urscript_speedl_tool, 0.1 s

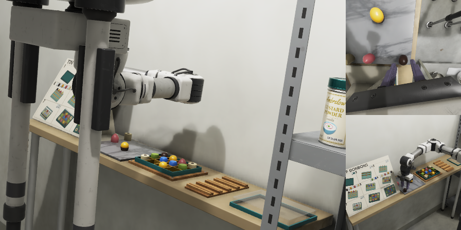R -240 383 1688, 0 100 0, -50 0 -86, 37. Camera 440, 2 17 99, 99 -12 0

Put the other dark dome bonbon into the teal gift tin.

speedl(in_tool([0.001, 0.001, 0.054, 0.00, 0.00, 0.00]), a=5)
rq_move(169)
